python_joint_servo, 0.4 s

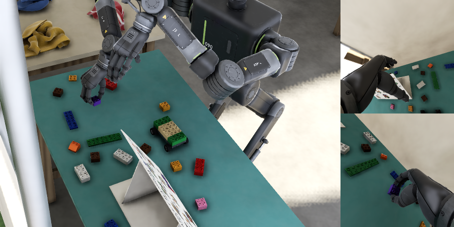R joints 98 68 -116 125 38 -59 82, 440 -282 80, 0 0 -100, 100 -9 0, 26, tips 16 25 124, 23 66 125, 6 66 125, -10 43 56, -22 42 51. L joints 102 1 -60 82 55 -112 67, 500 -59 397, 0 0 -100, -100 0 0, 96, tips 15 12 123, 21 -106 124, 4 -106 125, -13 -107 122, -28 -104 102. Torso joints 261. Base. Camera 1318 796 1341, -57 -45 -69, -68 73 8
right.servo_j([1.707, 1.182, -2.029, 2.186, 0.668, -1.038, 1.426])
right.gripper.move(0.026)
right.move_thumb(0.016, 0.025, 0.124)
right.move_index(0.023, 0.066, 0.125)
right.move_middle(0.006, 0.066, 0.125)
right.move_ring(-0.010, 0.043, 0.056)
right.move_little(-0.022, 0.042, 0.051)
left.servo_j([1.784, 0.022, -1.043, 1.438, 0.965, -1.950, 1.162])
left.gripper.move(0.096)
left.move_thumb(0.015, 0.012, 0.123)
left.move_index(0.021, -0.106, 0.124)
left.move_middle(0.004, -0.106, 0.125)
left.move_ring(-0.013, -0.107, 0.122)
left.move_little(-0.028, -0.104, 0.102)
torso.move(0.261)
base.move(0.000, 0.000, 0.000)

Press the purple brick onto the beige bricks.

right.servo_j([1.661, 0.907, -1.977, 2.351, 0.638, -1.374, 1.775])
right.gripper.move(0.012)
right.move_thumb(0.017, 0.044, 0.118)
right.move_index(0.022, 0.057, 0.122)
right.move_middle(0.005, 0.056, 0.121)
right.move_ring(-0.010, 0.044, 0.055)
right.move_little(-0.021, 0.042, 0.051)
left.servo_j([1.787, 0.021, -1.042, 1.437, 0.965, -1.951, 1.162])
